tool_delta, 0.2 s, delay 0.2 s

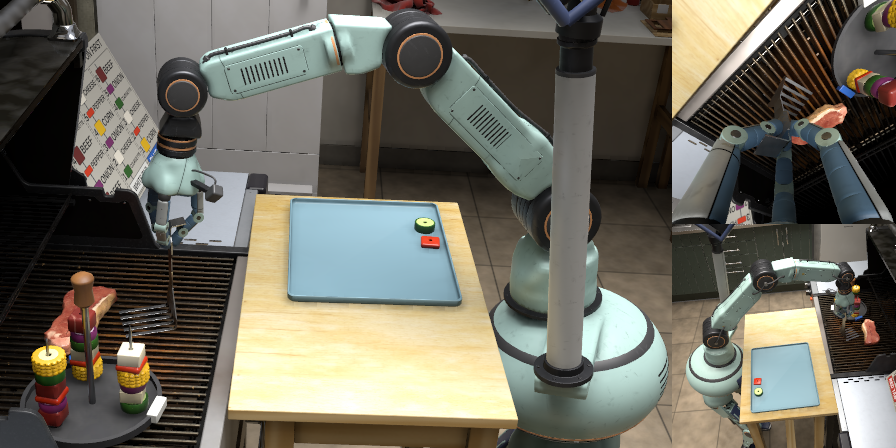R -225 748 1321, -10 99 -4, -93 -11 -34, 0, tips 0 -10 146, 6 4 146, -6 4 146. Base. Camera 1832, 3 47 88, 100 -6 0

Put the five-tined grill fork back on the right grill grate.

R503500511t500509496i488493493m511493493 B500500500
